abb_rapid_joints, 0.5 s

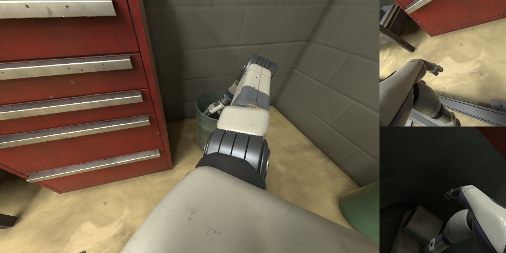R joints -13 98 -61 56 18 62 49, 241 -717 231, 1 -1 -100, 81 59 0, 96, tips 15 -13 123, 21 105 124, 4 107 125, -13 106 122, -28 102 104. L joints -4 29 -36 136 1 -85 36, 354 121 213, -5 1 -100, -98 19 5, 96, tips 15 12 123, 23 -106 124, 6 -107 125, -10 -40 66, -21 -39 60. Torso joints 113. Base. Head -63 46. Camera 87 -72 826, 32 -62 -72, -89 -46 0
T_ROB_R: MoveAbsJ [-12.7,98.3,-61.2,56.2,18.3,62.2,49.3], vmax, fine, tool0;
T_ROB_R: g_MoveTo 96.0;
T_ROB_R: Set_thumb [15.2,-12.6,122.9];
T_ROB_R: Set_index [21.1,105.5,124.3];
T_ROB_R: Set_middle [3.5,106.7,125.3];
T_ROB_R: Set_ring [-12.9,106.5,121.5];
T_ROB_R: Set_little [-27.6,101.6,103.7];
T_ROB_L: MoveAbsJ [-4.4,29.4,-36.3,135.6,1.1,-84.5,35.8], vmax, fine, tool0;
T_ROB_L: g_MoveTo 96.0;
T_ROB_L: Set_thumb [14.7,12.3,122.9];
T_ROB_L: Set_index [23.4,-106.0,124.2];
T_ROB_L: Set_middle [6.5,-106.6,125.0];
T_ROB_L: Set_ring [-10.0,-40.1,66.2];
T_ROB_L: Set_little [-21.3,-38.7,59.5];
Set_torso [112.6];
Set_base [0.0,0.0,0.0];
Set_head [-62.8,45.7];

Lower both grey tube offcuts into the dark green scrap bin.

T_ROB_R: MoveAbsJ [-9.3,115.6,-70.6,66.3,27.1,68.5,50.8], vmax, fine, tool0;
T_ROB_R: Set_thumb [15.1,-12.6,123.4];
T_ROB_R: Set_index [21.0,105.8,124.5];
T_ROB_R: Set_middle [3.6,106.9,125.3];
T_ROB_R: Set_little [-28.5,104.5,101.4];
T_ROB_L: Set_index [23.4,-106.1,124.2];
T_ROB_L: Set_middle [6.4,-106.8,125.0];
T_ROB_L: Set_ring [-10.0,-40.1,66.0];
T_ROB_L: Set_little [-21.1,-38.7,59.6];
Set_head [-62.6,45.7];
